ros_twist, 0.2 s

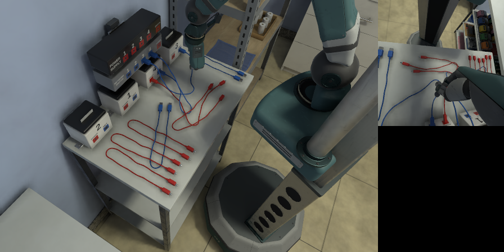R 462 158 158, 59 -21 -78, -72 30 -62, 0, tips 32 66 110, 20 48 121, 5 40 64. Base. Camera -109 656 841, 42 -38 -82, -61 -79 5

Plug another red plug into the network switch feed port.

twist: {linear: {x: -0.059, y: -0.096, z: -0.174}, angular: {x: 0.01, y: 0.09, z: -1.73}}
gripper: {position: 0.000}
thumb: {thumb_x: 0.000, thumb_y: 0.000, thumb_z: 0.000}
index: {index_x: 0.000, index_y: 0.000, index_z: 0.000}
middle: {middle_x: 0.000, middle_y: 0.000, middle_z: 0.000}
cmd_vel: {linear: {x: 0.000, y: 0.000}, angular: {z: 0.00}}
